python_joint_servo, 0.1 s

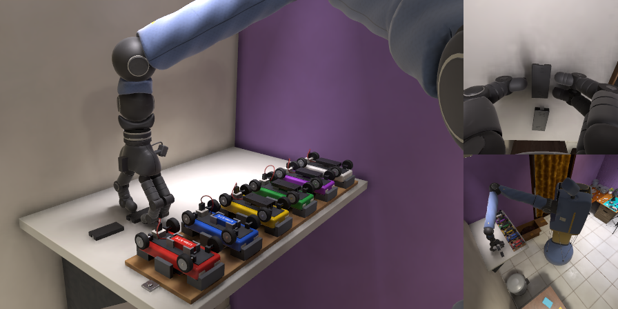R joints -14 110 -11 107 -60 12 -29, 530 -734 805, -1 0 -100, -75 66 1, 44, tips 0 -35 158, 15 32 160, -15 32 160. Torso joints 588. Base. Camera 356 109 1231, -4 -95 -31, -100 3 3
arm.servo_j([-0.244, 1.927, -0.191, 1.860, -1.053, 0.208, -0.501])
arm.gripper.move(0.044)
arm.move_thumb(0.000, -0.035, 0.158)
arm.move_index(0.015, 0.032, 0.160)
arm.move_middle(-0.015, 0.032, 0.160)
torso.move(0.588)
base.move(0.000, 0.000, 0.000)

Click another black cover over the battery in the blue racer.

arm.servo_j([-0.250, 1.927, -0.187, 1.859, -1.053, 0.208, -0.501])
arm.gripper.move(0.041)
arm.move_thumb(0.000, -0.033, 0.158)
arm.move_index(0.015, 0.028, 0.160)
arm.move_middle(-0.015, 0.028, 0.160)
